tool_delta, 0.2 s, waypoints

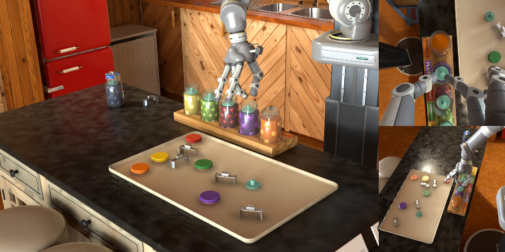R 173 634 1826, 15 97 -21, -81 0 -58, 15, tips 0 -22 176, 30 111 168, 0 16 178, -30 113 166. Base. Camera 816, -2 38 92, 100 5 0

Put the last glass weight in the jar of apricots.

R502501491500500500501t500502500i500511491m500502500r500510492 B500500500
